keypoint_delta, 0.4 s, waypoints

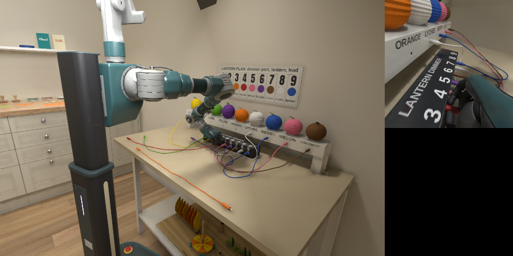R 169 423 1094, 45 88 15, 58 -16 -80, 3, tips 14 34 105, 18 59 109, 7 44 63, -10 43 56, -22 41 51. Base. Camera 442, 1 29 96, 100 -2 0

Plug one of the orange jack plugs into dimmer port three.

R498500496496500505502499498t503497501i500505499m500499509r500498508l501498506
